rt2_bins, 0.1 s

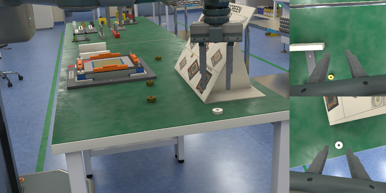R 640 -546 82, -1 1 -100, 92 -40 -1, 52. L 482 450 130, 0 0 -100, 99 11 0, 47. Base. Camera 299 -1424 385, 15 93 -33, 98 -19 -7

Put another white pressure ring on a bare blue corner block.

0 128 128 127 128 128 128 152 128 128 128 128 128 128 162 128 128 128
